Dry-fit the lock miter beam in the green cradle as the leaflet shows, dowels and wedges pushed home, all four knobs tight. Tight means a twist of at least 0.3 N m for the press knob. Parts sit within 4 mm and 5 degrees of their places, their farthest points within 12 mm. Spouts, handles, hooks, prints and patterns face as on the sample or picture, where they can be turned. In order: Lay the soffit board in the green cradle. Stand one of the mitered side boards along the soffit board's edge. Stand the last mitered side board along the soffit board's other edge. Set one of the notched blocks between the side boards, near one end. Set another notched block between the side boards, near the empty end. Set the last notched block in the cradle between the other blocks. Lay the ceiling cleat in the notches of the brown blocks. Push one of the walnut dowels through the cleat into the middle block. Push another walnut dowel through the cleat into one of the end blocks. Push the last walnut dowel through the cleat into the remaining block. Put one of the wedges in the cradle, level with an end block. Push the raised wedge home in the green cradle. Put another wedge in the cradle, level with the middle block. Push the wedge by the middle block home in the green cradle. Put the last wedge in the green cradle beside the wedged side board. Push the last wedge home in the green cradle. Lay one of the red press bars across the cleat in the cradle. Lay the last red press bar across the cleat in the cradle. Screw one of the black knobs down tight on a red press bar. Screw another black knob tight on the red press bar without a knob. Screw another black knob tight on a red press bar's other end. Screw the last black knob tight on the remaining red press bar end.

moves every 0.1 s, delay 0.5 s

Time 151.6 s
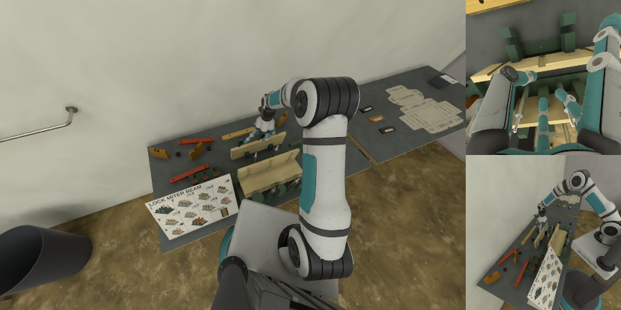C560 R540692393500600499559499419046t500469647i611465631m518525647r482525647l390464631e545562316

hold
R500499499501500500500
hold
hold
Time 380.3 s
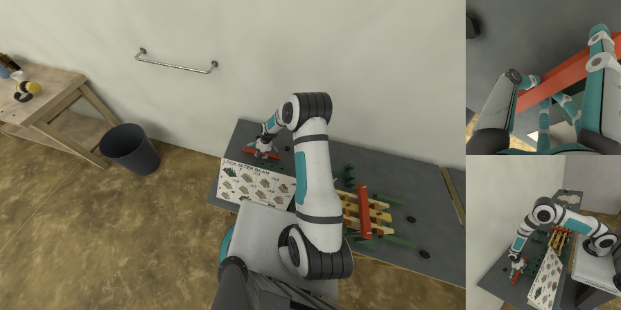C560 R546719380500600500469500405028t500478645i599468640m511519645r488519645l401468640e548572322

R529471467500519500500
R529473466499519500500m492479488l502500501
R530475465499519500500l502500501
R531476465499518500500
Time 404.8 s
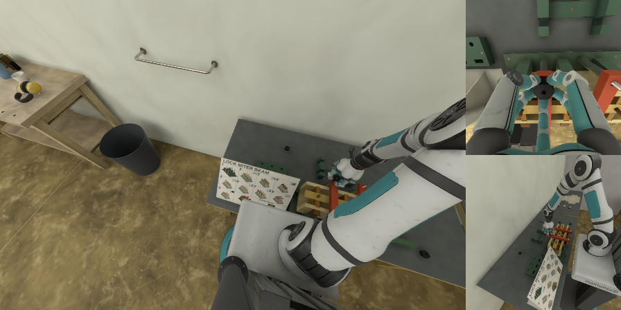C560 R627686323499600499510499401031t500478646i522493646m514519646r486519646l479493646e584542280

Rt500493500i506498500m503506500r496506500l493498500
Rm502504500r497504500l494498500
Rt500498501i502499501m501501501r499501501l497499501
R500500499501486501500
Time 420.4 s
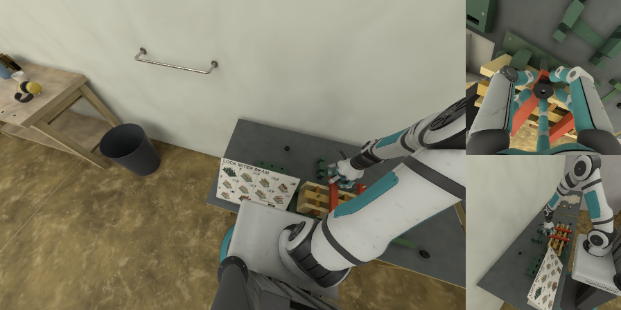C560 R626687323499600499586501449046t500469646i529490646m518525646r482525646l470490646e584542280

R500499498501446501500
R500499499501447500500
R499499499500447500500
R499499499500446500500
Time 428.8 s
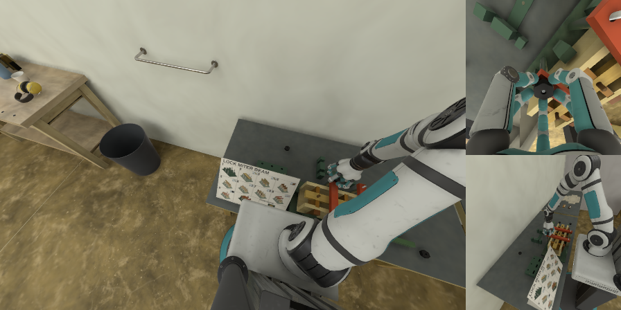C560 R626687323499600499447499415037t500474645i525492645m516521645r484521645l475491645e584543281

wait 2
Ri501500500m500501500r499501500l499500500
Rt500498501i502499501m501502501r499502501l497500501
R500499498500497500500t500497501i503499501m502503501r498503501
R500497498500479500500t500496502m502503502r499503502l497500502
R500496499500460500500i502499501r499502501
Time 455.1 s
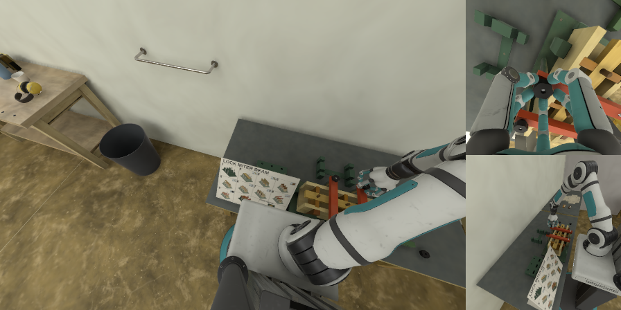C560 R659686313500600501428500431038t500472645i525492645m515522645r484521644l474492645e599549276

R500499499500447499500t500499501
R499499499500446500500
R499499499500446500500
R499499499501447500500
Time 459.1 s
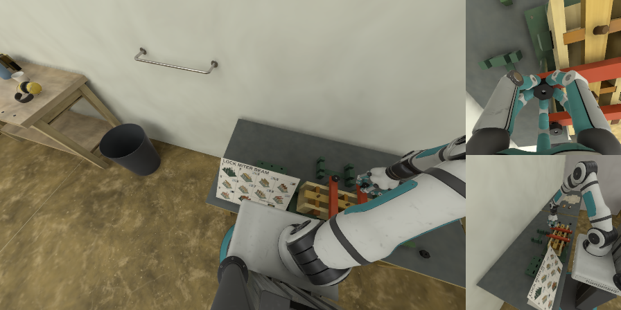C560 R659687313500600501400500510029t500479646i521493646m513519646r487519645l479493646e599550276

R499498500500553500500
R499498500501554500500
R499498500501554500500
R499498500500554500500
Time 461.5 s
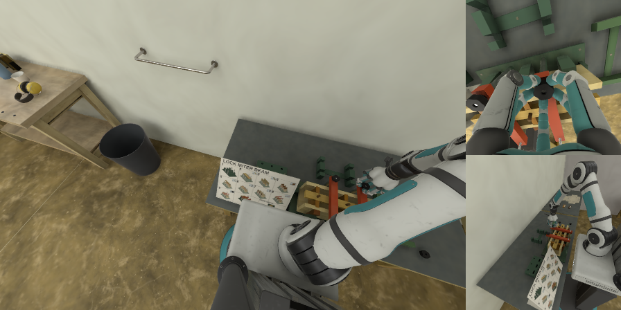C560 R659687313500600501488501401030t500478646i522493646m514519646r486519646l478492647e599550276

Rt500493500i507499500m504504500r495505500l494498499
Rr496504501
Rt500497501i503499501m502502501r499502502l497500501
R499499499500488500500r500500501
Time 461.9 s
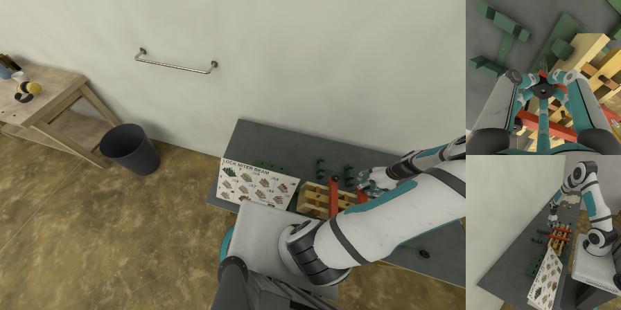C560 R659687313499600501429500429035t500476647i523492646m515521647r486521646l476492647e599550276

R499499499500467500500
R499499499500452499500
R499500499500447499500
R499499499500447500500
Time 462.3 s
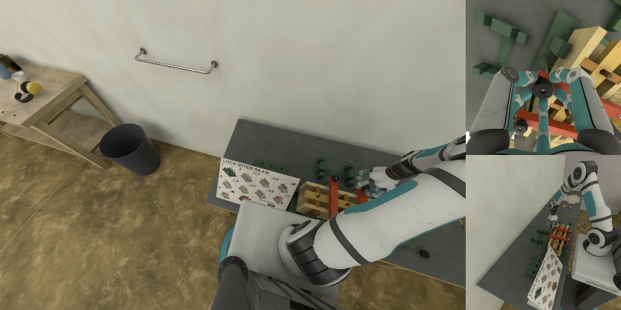C560 R659686313500600501428500430047t500469646i530491646m518525646r481526646l471490646e599550276

R499499499500447500500
R500499499501447500500
R500499499501446500500
R499499499500446500500
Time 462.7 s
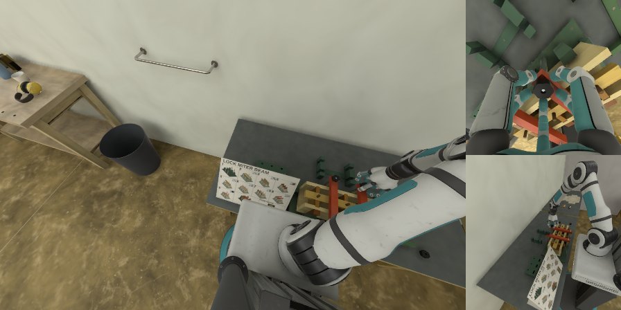C560 R659687313500600500481500402047t500469647i530490647m519525647r481525647l470491647e599550276

R499499499500447499500
R499499499500447499500
R499499499500446499500
R499499499500446500500
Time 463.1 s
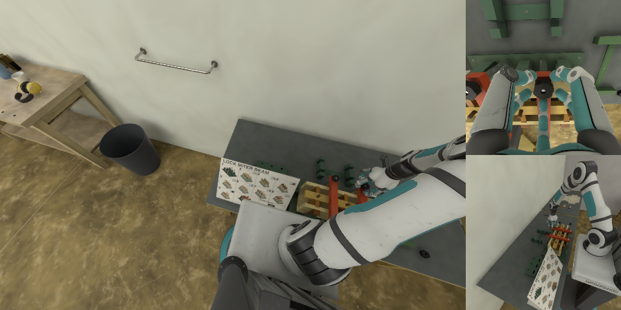C560 R659687313500600501547501412047t500469647i530490647m519525647r481525647l470491647e599550276

R499499499500447500500
R500499499500447500500
R499499499500446499500
R499499499500446499500
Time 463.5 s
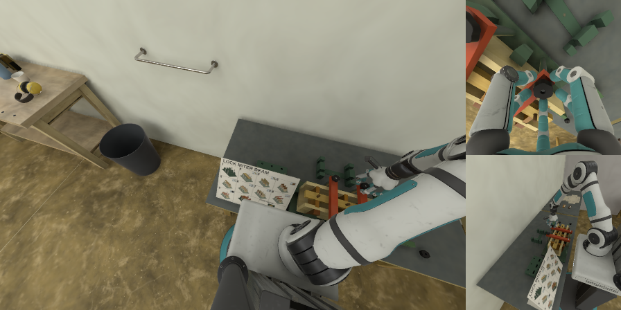C560 R659687313500600501598500482047t500469647i530490647m519525647r481525647l470491647e599550276

R499499499500447500500
R499499499500447500500
R499499499500447499500
R499499499500446499500
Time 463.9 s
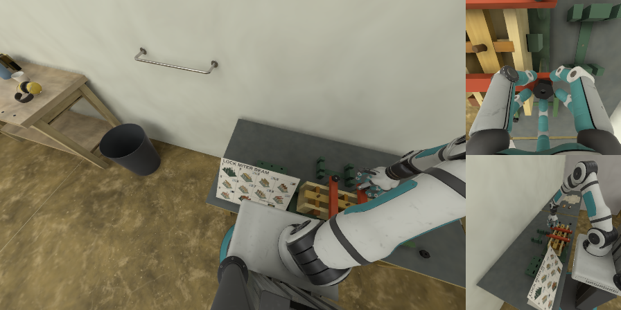C560 R659687313500600501582499557047t500469647i530490647m519525647r481525647l470491647e599550276

R499499499500446500500
R500499499500447500500
R500499499500447499500
R499499499500446499500
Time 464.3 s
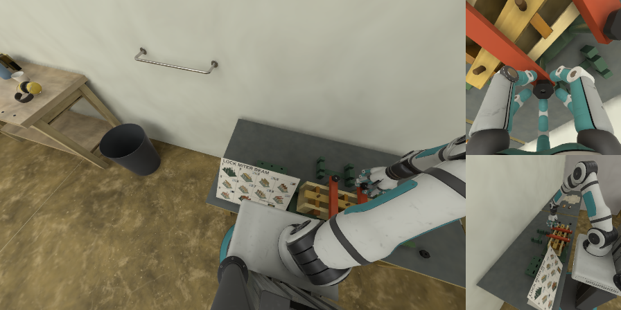C560 R659687313500600501528499596047t500469647i530490647m519525647r481525647l470491647e599550276

R499499499500446500500
R499499499500447500500
R499499499500447499500t500503500i498501500m498498500r502498500l503501500
R499499499500446499500t500507500i494502500m496495500r504495500l507502500
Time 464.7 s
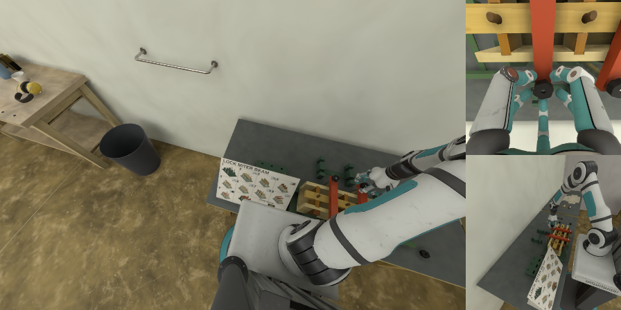C560 R659687313500600501451499587047t500469647i530490647m519525647r481525647l470491647e599550276

R499499499500451500500t500510500i491503500m494492500r506492500l510503500
R499499499500471500500t500506500i490503500m497495500l506502500
R500499499501490500500t500503500i495502500m496495500l506502500
R499499499t500508496i491503495m494491495r506492495l511504494
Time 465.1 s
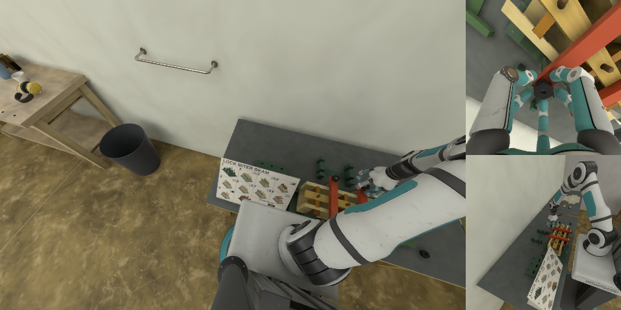C560 R659687313500600501401500517046t500469647i530490647m518525647r482525647l471491647e599550276

Rt500519489i476508484m484478484r515479484l527509483
R499499499500505500500t500528482i464511473m478469472r522469472l538512471
R499499499500524500500t500528481i464512472m478469471r522469472l538513470
R499498499500543500500t500530480i462513470m477467468r523467469l539514467
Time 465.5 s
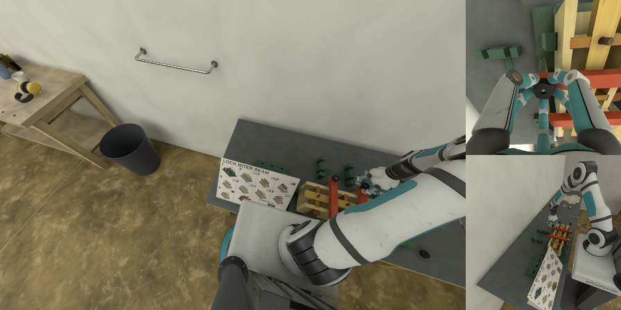C560 R659686313500600501404500471034t500476648i523493648m515520648r486520648l476492648e599550276

R499498499500552500500
R499498499500554500500
R499498499500554501500r522466469
R499498499500554501500
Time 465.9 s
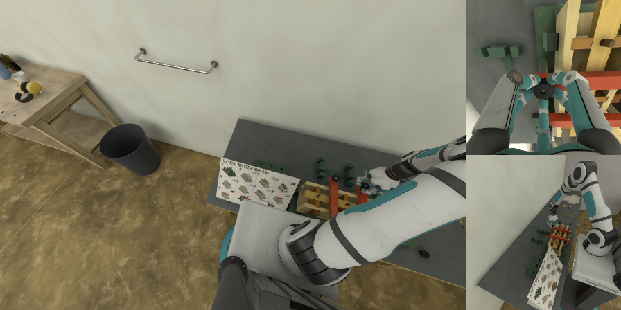C560 R659687313500600501401500486029t500478646i522492646m513519646r487519646l479492647e599550276

R499498499500554500500
R499498500500553500500
R499498500500553501500
R499498500500554501500
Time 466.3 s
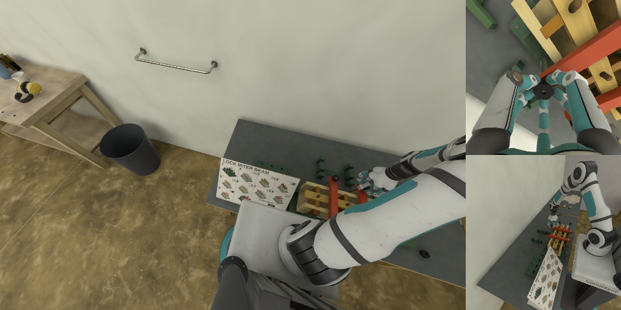C560 R659687313500600501414500551029t500478646i521492646m513519646r488519646l479493646e599550276

R499498499500554500500
R499498499500554500500i463514469r521466469l539514468
R499498500500554500500
R499498500501554500500
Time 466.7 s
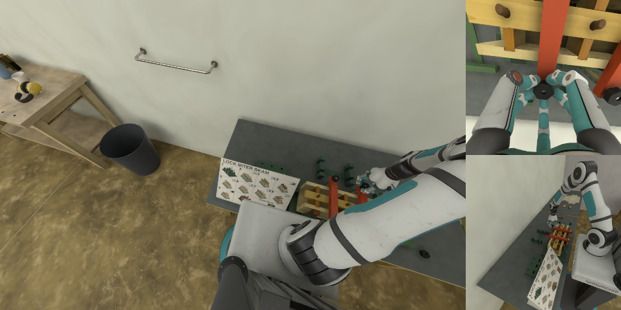C560 R659687313500600501475499597029t500478646i521492646m513519646r488519646l479493646e599550276

R499498499501553500500
R500498499501553501500
R500498499500554501500
R500497499500554500500
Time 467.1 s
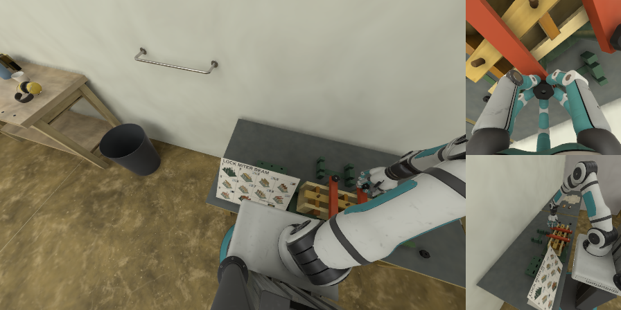C560 R659687313500600500552500585029t500478646i521492646m513519646r487519646l479493646e599550276

R500497499500554500500
R500497499501554500500
R500497499501553500500i463515470m477466468r521466469
R500497499500553500500
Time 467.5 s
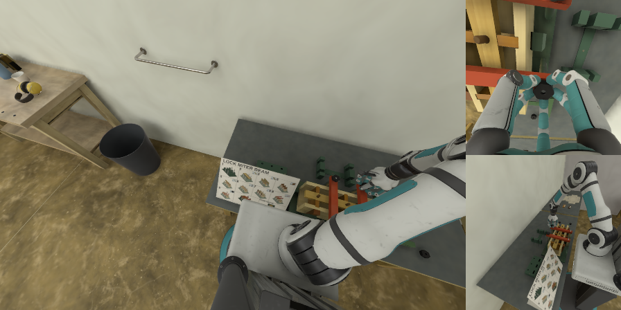C560 R659687313500600500599500514029t500478646i521493646m513519646r487519646l479493646e599550276

R500497499500554500500
R500497499500554500500
R499497499501554500500t500524485i469512477m481471476r518471477l533513476
R499497499501553500500t500510495i487505493m492488493r508488493l514505493
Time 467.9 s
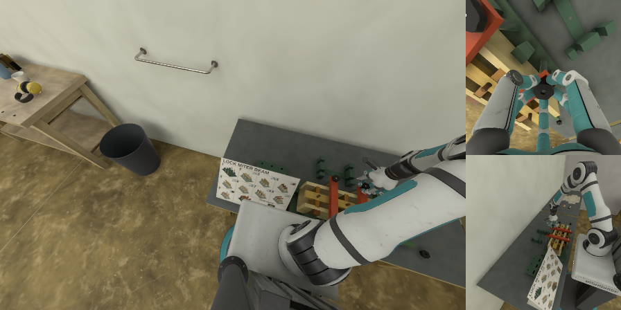C560 R659687313500600500585500447029t500478646i521493646m513519646r487519646l479493646e599550276

R499497499500553500500t500499500i499500500m500499500r500499500l500500501
R499497499500554500500i501500500m500501500r500501500l499500500
R499498499500553500500
R499499499500538500500t500500499i500501499m500500499r500500499l500500499
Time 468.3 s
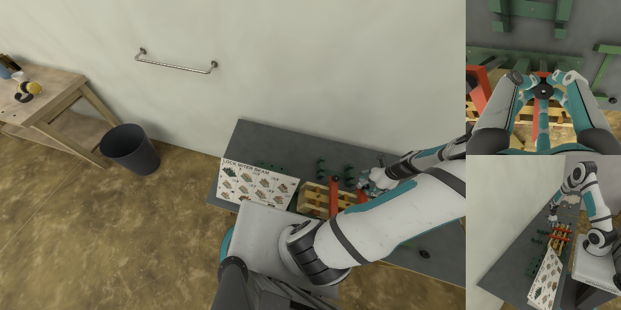C560 R659687313500600500522500403029t500478646i521493646m513519646r487519646l479492646e599550276

R499499499500517500500t500498499i501500499m501501499r498501499l499499499
Rt500494499i506499499m503505499r496504499l494497499
Rt500493500i507499500m504506500r495504500
Rt500495500i505499500m503504500r497503500l495499499
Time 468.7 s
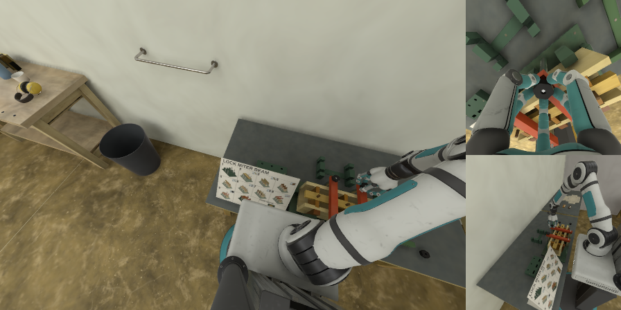C560 R659687313500600501447501415034t500476647i524491647m515520647r486521647l476492648e599550276

R499499499500499500500t500498501i502500501l498500501
R499499499500485500500l500501500
R499499499500465500500
R499499499500453500500
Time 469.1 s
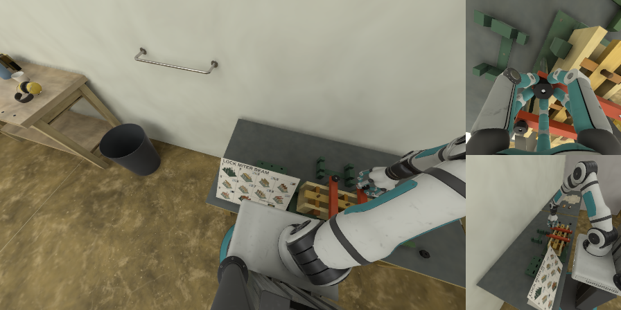C560 R659687313500600501428501431040t500472646i526491646m516522646r484523646l474491647e599550276

R499499499500450500500
R500499499500449500500
R500499499500449499500
R499499499501449499500
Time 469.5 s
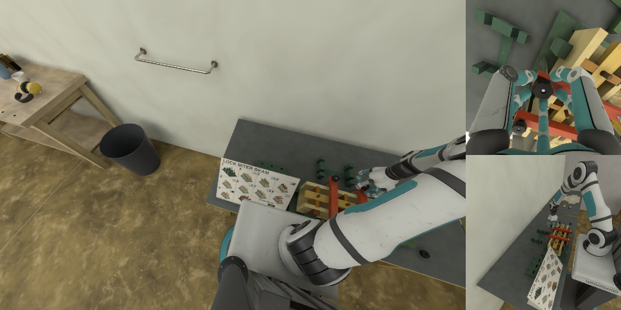C560 R659687313500600501439501421047t500469647i530491647m518525646r482525646l470490647e599550276

R499499499500449500500
R499499499500449500500
R499499499500449500500
R499499499500450500500
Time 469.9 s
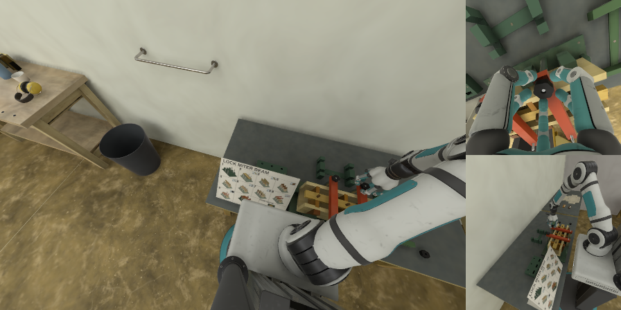C560 R659687313500600500518500402047t500469647i530491647m518525646r482525646l471491646e599550276

R499499499500450499500
R499499499500449499500
R499499499500449500500t500501500i499500500
R500499499500449500500t500505500i496501500m498497500r502498500l504501500
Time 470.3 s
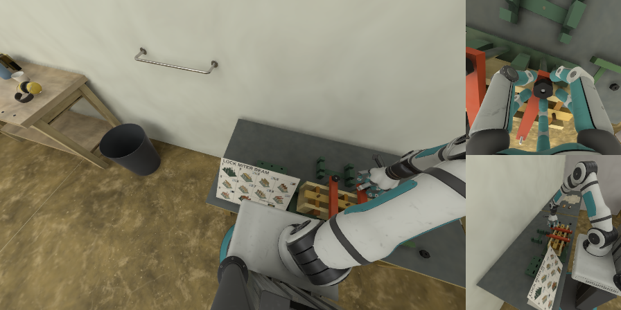C560 R659687313500600500574500433047t500469647i530491647m518525646r482525646l471491646e599550276

R500499499500450500500t500508500i492502500m496494500r504495500l507502500
R499499499500464500500t500510500i490503500m494492500r506492501l510503500
R499499499500484500500t500505500i494502500m494492500r506492501l505501500
Rt500500499m497496500r502496500
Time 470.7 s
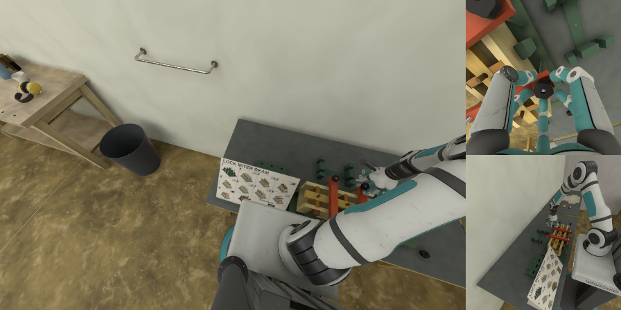C560 R659687313500600500600500502047t500469647i530491647m518525646r482525646l471491646e599550276

Rt500510495i487503493m494491494r507490493l512504494
Rt500522488i473508482m485479483r516479482l526509483
R499499499500515500500t500531481i462512470m478470472r523470471l537513471
R499498499500535500500t500531479i461512468m477468470r524468469l539513468
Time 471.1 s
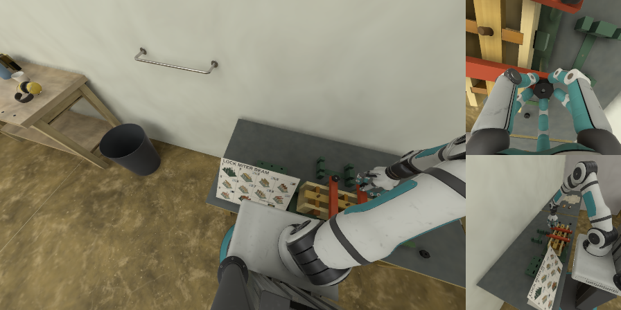C560 R659687313500600500581500558034t500476648i523493648m514520647r485520648l477492647e599550276

R500498499500547500500r523468470l538511470
R500498499501550500500t500527483i465512474m477473475r520470475l535508475
R500498499501551500500t500522487i471512480m478479481r515474481l530504481
R500498500500551500500t500525485i467514476m475476477r516471477l534504477
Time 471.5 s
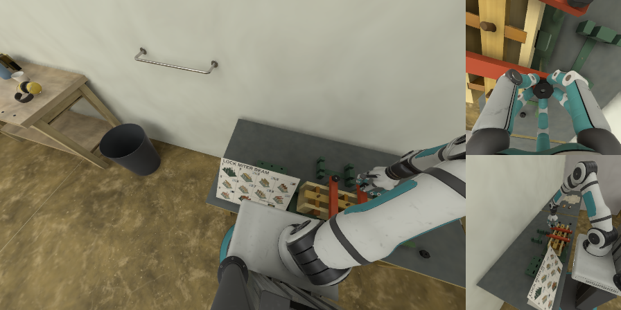C560 R659687313500600500582500557031t500477647i522493646m514518646r486519646l478493646e599550276

R500498500500551500500t500528482i464515471m473474473r518467473l537504473
R500498499500551500500t500529480i462517468m471472470r519466470l539504470
R500498499500552500500i463518469m470473470r517465471l540502470
R500497499500552500500i464521469m468476471l540499471
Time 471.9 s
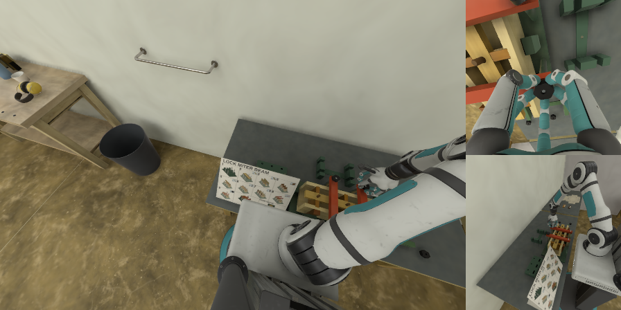C560 R659687313500600501600500492030t500478646i521491646m517516646r489520646l478496645e599550276

R500497499500542500500t500529481i465524469m465478471r512463472l540494471
R499499499500500500500i466526469m463480471r509461472l541490471
Rt501529481i467527469m461481471r507460472l541487471
Rt501529481i467527468
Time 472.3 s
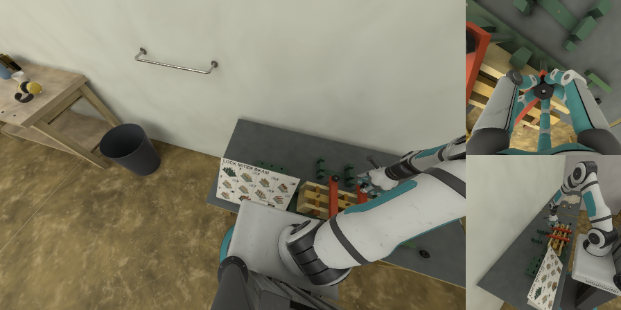C560 R659687313500600501569501427030t500478646i519488646m519513645r493521645l478499645e599550276

hold
Rt501529480i467527468m463480470r510461470l543490469
Rt501528482i467526469m464479471r511462471l542491470
Rt500514493i481514488m480489489r508479488l523495488
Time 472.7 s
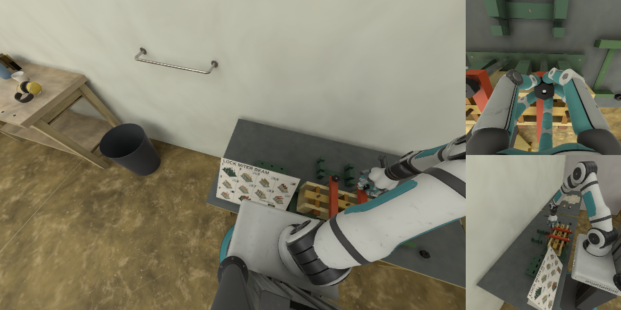C560 R659687313500600501547501412029t500478646i519488646m520513645r493521645l478499645e599550276

Rt500499500i499500500m500499500r501500500l501500500
Ri501500500m501500500r500501500l499500500
Rm500501500r499500500
R499500499t500500499i500501499
Rt500499500i501501500m499502500r498500500l499498500
Rt500495500i505500500m500505500r495503500l495496500
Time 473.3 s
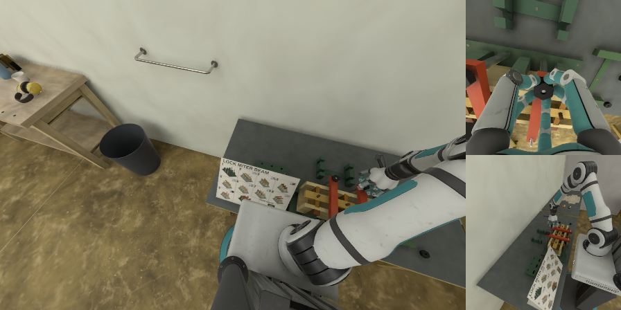C560 R659687313500600501548501412030t500477646i519488646m519514645r492521645l477498645e599550276

Rt500492500i509501500m501509500r492504500l493493500
Ri510503499m501510500r491503500l494493500
Rt500497500i506503500m498508501r494501501l497495501
Rm497504501
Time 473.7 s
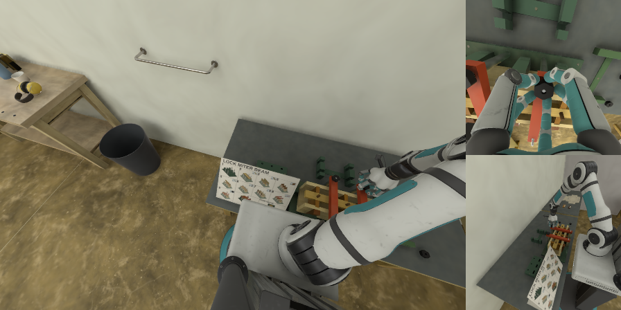C560 R659687313500600500547501412035t500475646i522486646m521515646r492523646l476499646e599550276

Ri500501501
R499494499
R499488499r499499500
R499481499
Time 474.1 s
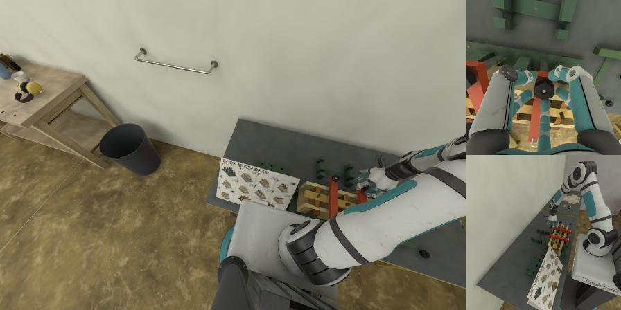C560 R659687313500600500546501411048t500468646i530489646m522524646r483526646l470492646e599550276

R499477499
R499478499
R500483499
R500490499
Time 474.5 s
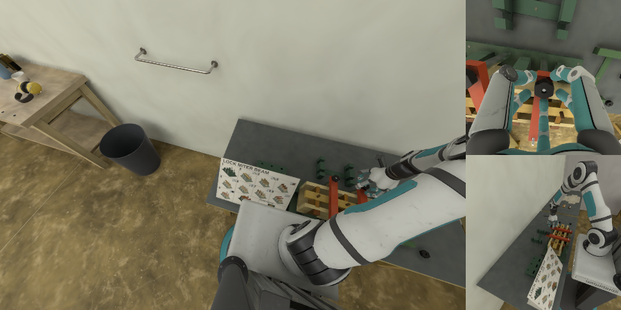C560 R658684313500600500546501411048t500468646i531490647m519526647r482526647l470491647e598549276

hold
hold
hold
R499499499 B499498500
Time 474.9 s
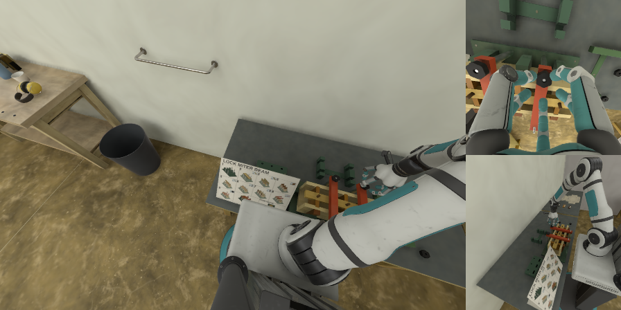C560 R659676313500600500546501411048t500468646i531490647m519526647r481525647l470491647e594545273

B496493500
B492485500
B487477500
B484470501
B480464501
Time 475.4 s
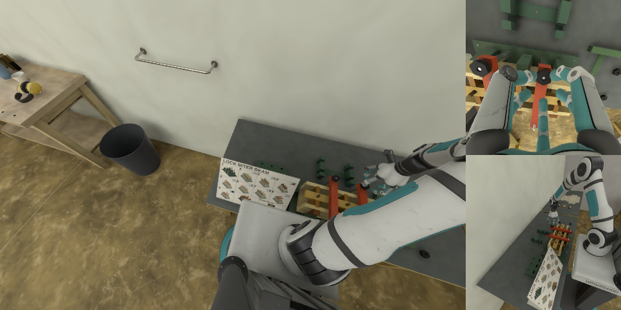C560 R659676312500600500546500411048t500468646i531490647m519526647r481525647l470491647e594545273

B478459501
B476455500
B475452500
B473451501
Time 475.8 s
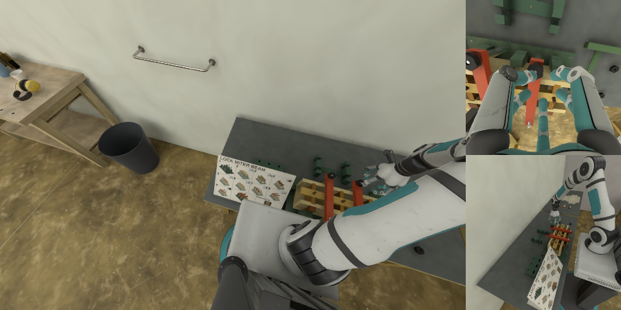C560 R659676312500600500546500411048t500468646i531490647m519526647r481525647l470491647e593545274

B473451501
B473451500
B475453500
B477456501
